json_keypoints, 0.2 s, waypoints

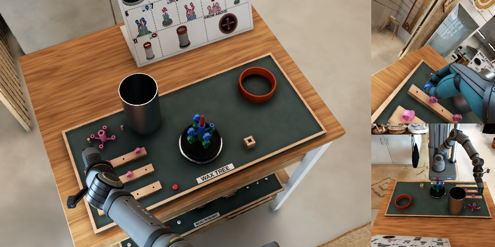R 536 287 64, 21 7 -98, 98 -7 20, 0, tips 13 33 104, 20 44 105, 5 46 105. Base. Camera 103 209 968, 43 -19 -88, -41 -91 -1
{"arm": {"points": [511.2, 278.4, 180.8, 526.5, 287.9, 61.7, 546.0, 286.5, 65.8], "thumb": [13.1, 33.3, 103.5], "index": [19.9, 44.1, 104.7], "middle": [4.9, 46.4, 104.8]}, "base": [0.0, 0.0, 0.000]}

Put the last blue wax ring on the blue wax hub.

{"arm": {"points": [497.3, 230.6, 215.8, 512.5, 239.9, 96.7, 532.0, 238.6, 100.8], "thumb": [13.2, 34.9, 102.5], "index": [19.8, 43.4, 104.9], "middle": [5.3, 44.9, 103.6]}, "base": [0.0, 0.1, 0.000]}
